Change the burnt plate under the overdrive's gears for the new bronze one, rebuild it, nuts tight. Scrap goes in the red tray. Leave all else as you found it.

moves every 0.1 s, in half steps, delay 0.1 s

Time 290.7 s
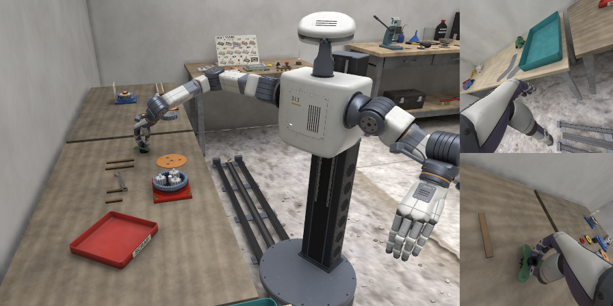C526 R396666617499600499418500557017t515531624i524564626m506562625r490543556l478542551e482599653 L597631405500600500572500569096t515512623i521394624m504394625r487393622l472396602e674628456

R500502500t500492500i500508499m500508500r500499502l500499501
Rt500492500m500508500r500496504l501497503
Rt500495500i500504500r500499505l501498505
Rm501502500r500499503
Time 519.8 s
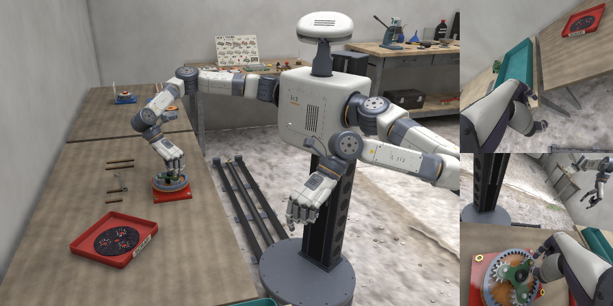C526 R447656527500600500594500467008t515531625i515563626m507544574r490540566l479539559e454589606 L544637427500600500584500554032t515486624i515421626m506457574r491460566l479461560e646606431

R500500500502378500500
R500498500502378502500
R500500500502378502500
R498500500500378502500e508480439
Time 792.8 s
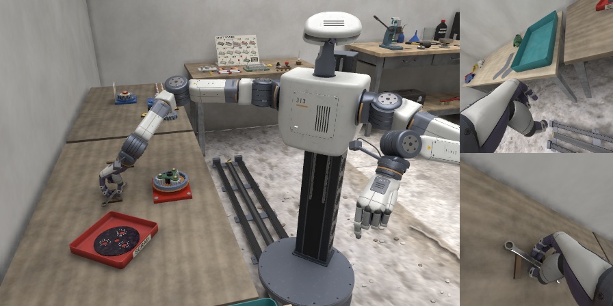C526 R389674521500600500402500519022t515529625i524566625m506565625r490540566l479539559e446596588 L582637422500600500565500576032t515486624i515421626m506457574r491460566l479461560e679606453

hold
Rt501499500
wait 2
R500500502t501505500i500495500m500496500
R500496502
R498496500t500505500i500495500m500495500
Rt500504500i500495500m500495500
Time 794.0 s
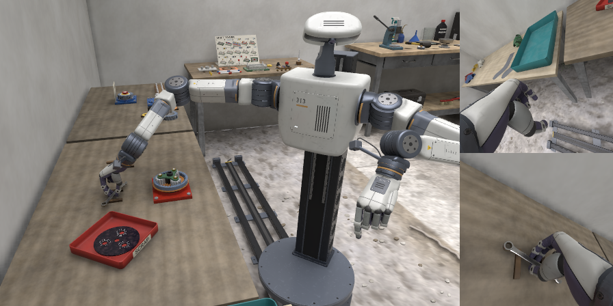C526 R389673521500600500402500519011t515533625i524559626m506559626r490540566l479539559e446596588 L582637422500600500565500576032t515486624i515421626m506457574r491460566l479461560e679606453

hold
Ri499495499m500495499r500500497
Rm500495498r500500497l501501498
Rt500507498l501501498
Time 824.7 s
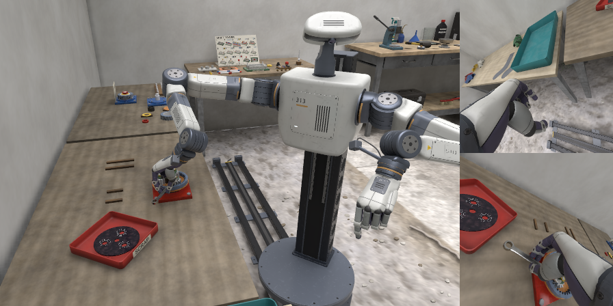C526 R442659503496600500404496528008t515536624i524559625m507559626r489543556l478542551e446584571 L582637422500600500565500576032t515486624i515421626m506457574r491460566l479461560e679606453

R500490490
R500484486
R500484488
R499488492
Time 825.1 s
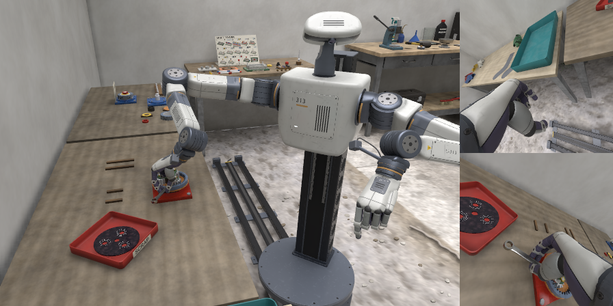C526 R442657501496600500404497528008t515536624i524559625m507559626r489543556l478542551e446583570 L582637422500600500565500576032t515486624i515421626m506457574r491460566l479461560e679606453

hold
hold
Rt502518493m498489494
hold
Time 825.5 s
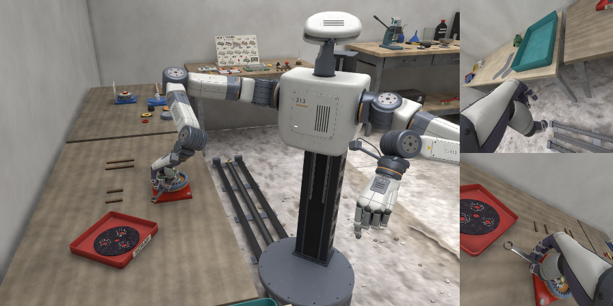C526 R441656500496600500404496528008t515536624i524559625m507559626r489543556l478542551e447583569 L582637422500600500565500576032t515486624i515421626m506457574r491460566l479461560e679606453

hold
R494500501500496500500m500491496
R484500501500494500500
R467498502500488500500
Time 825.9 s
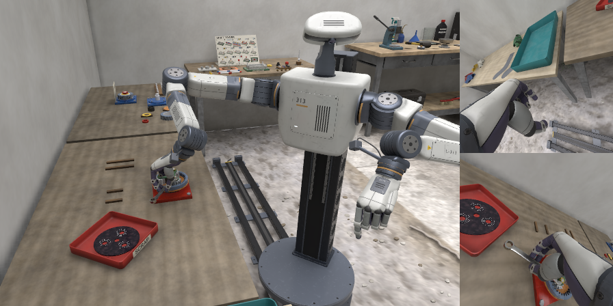C526 R441656500496600500404496527008t515536624i524559625m507559625r489543556l478542551e447583569 L582637422500600500565500576032t515486624i515421626m506457574r491460566l479461560e679606453

R451496502500482498500
R434496507501474496500
R423496511501470496500
R418500527501470496500
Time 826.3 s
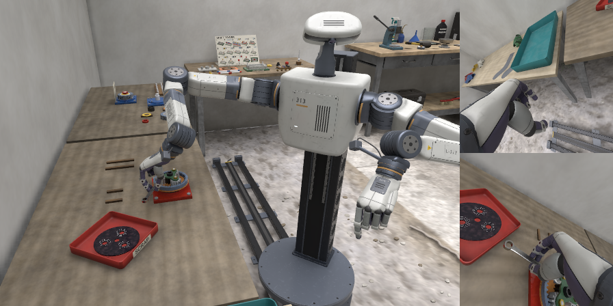C526 R430655501498600500401498513008t515536624i524559625m507559626r489543556l478542551e446584575 L582637422500600500565500576032t515486624i515421626m506457574r491460566l479461560e679606453

R420504539498470498500
R424510554498470500500
R429512561500472500500
R432514565500472500500
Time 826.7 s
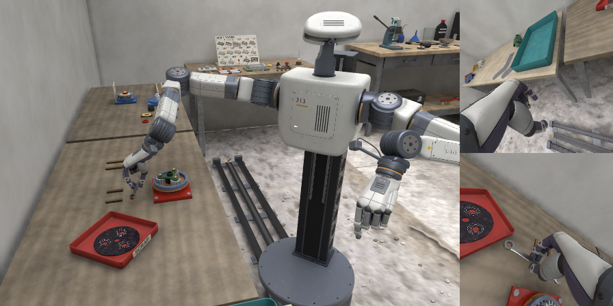C526 R415657509500600500400500493008t515536624i524559625m507559626r489543556l478542551e447587590 L582637422500600500565500576032t515486624i515421626m506457574r491460566l479461560e679606453

R432514565500474500500
R434514568500474502500
R434514568500474502500
R438518568498476502500
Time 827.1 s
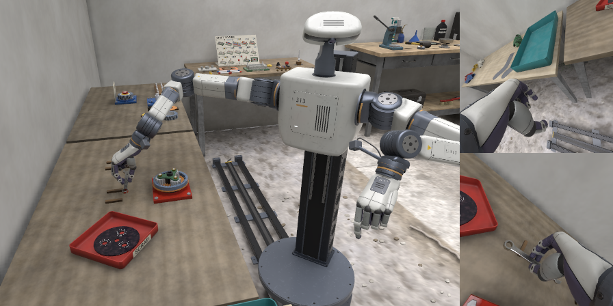C526 R402660523500600500403500475008t515536624i524559625m507559626r489543556l478542551e450592605 L582637422500600500565500576032t515486624i515421626m506457574r491460566l479461560e679606453

R442520565496478501500
R451526561494480501500
R458528556491484503500
R467534549491488503500
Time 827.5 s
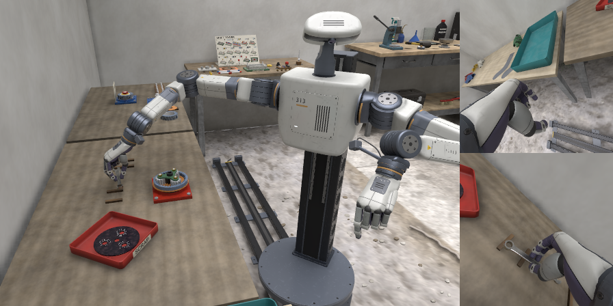C526 R391664535499600497408498461008t515536624i524559625m507559626r489543556l478542551e454595615 L582637422500600500565500576032t515486624i515421626m506457574r491460566l479461560e679606453

R475534538493492503500
R488532522
R496530510
R500524500
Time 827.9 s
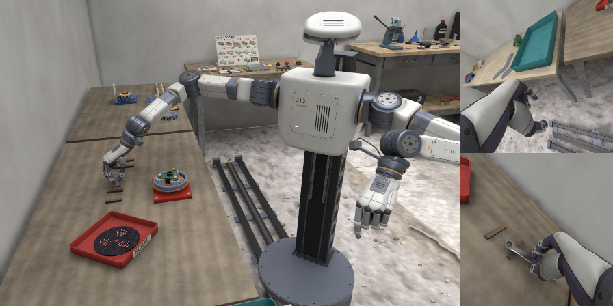C526 R386671542498600493410496456008t515536624i524559625m507559626r489543556l478542551e456597619 L582637422500600500565500576032t515486624i515421626m506457574r491460566l479461560e679606453

R500516498
R500508500
R500502500
hold
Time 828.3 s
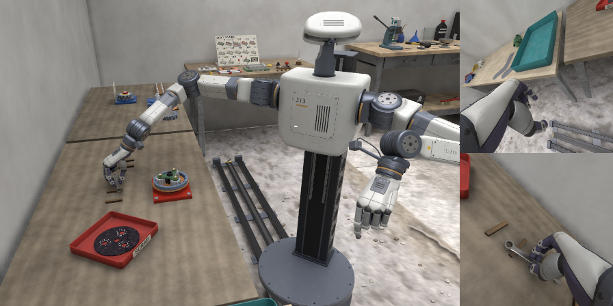C526 R386674542498600493410496457008t515536624i524559625m507559626r489543556l478542551e455597618 L582637422500600500565500576032t515486624i515421626m506457574r491460566l479461560e679606453

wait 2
Rt501514496i499493498m499492497
Rt500505499i500498499m500497499
R500500500t500499500i500501500m500501500
Rt500497500i500504500m500503500
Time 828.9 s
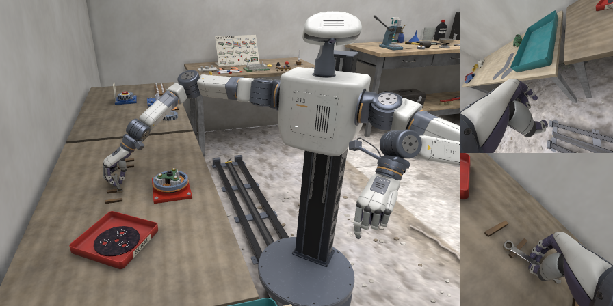C526 R386674542498600493410495457010t515534625i524559625m507559626r489543556l478542551e455597618 L582637422500600500565500576032t515486624i515421626m506457574r491460566l479461560e679606453

Rt500496499i500505500m500505499
Rt500486499i500513500m500514499r500499502l501498502
Rt500488500i500510500m499511500r500498506l500499503
Rt500492500m499507500r500499504l501498506
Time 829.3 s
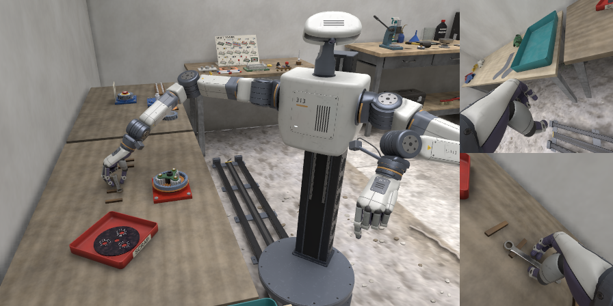C526 R386674541498600493410495457028t515525624i524569625m507569625r490542557l478541552e455597618 L582637422500600500565500576032t515486624i515421626m506457574r491460566l479461560e679606453

Rr500499503
Rr500500502l500500503
Rl500500502
Rr500500502
Rr500500502
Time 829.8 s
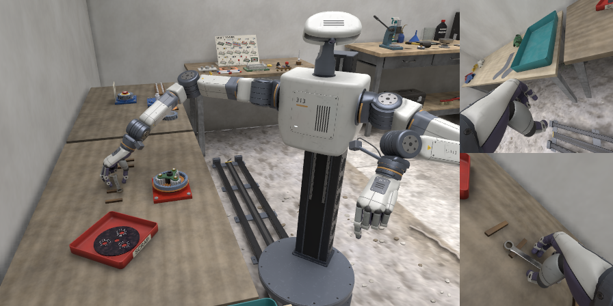C526 R386674542498600493410495457037t515521624i524572625m506573625r490541563l478539558e455597618 L582637422500600500565500576032t515486624i515421626m506457574r491460566l479461560e679606453

Rr500500502l501500501
Rr500500502
hold
R500498500
R500488500
R500474500
R502448500
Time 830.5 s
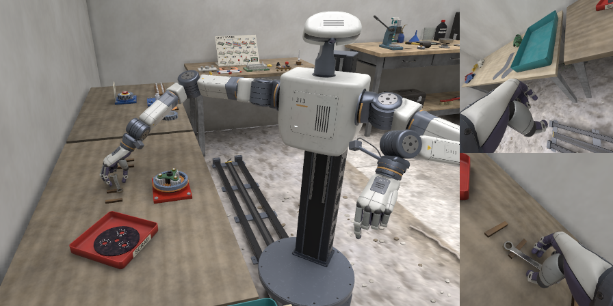C526 R386672541498600493410495457037t515521624i524572625m506573625r490541565l479539559e455597618 L582637422500600500565500576032t515486624i515421626m506457574r491460566l479461560e679606453

R504424501
R518402503502500498500
R531394507504500499500
R543392509506500499500
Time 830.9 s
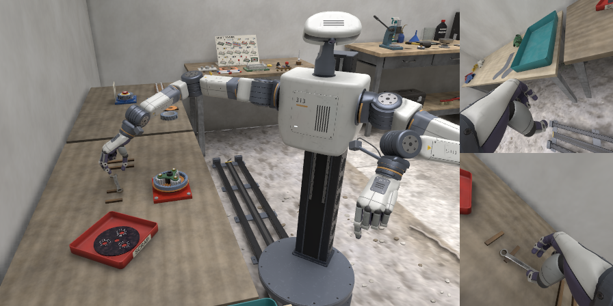C526 R388657542499600494410496457037t515521624i524572625m506573625r490541565l479539559e458597622 L582637422500600500565500576032t515486624i515421626m506457574r491460566l479461560e679606453

R549394512506500499500
R547404510507500497500
R541416509507500497500
R529442507
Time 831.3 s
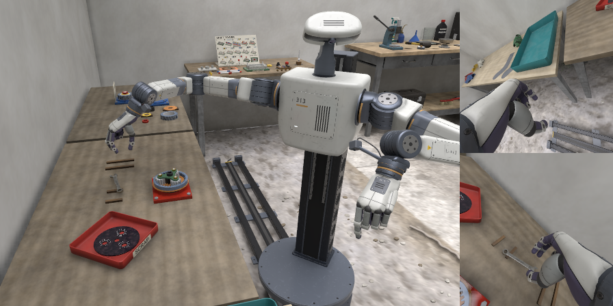C526 R398636544499600498410498457037t515521624i524572625m506573625r490541565l479539559e461599627 L582637422500600500565500576032t515486624i515421626m506457574r491460566l479461560e679606453

R518462503
R508482501e499506496
hold
R500500500
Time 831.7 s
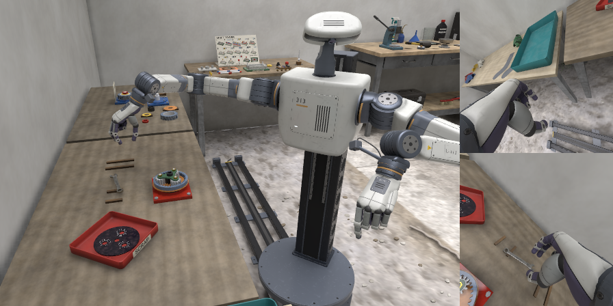C526 R401629545500600499410499457037t515521624i524572625m506573625r490541565l479539559e462599628 L582637422500600500565500576032t515486624i515421626m506457574r491460566l479461560e679606453

hold
hold
hold
hold
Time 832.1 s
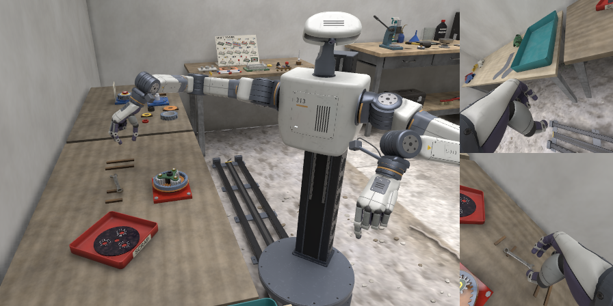C526 R401630545500600499410499457037t515521624i524572625m506573625r490541565l479539559e462599628 L582637422500600500565500576032t515486624i515421626m506457574r491460566l479461560e679606453

hold
hold
hold
hold
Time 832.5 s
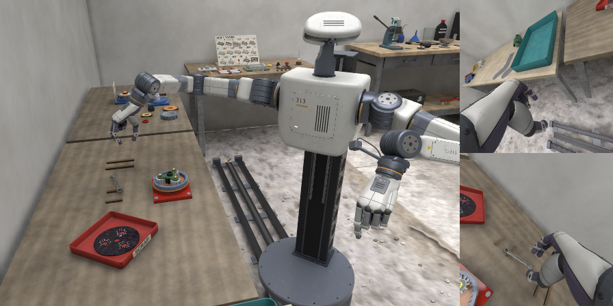C526 R401630545500600499410499457037t515521624i524572625m506573625r490541565l479539559e462599628 L582637422500600500565500576032t515486624i515421626m506457574r491460566l479461560e679606453

done
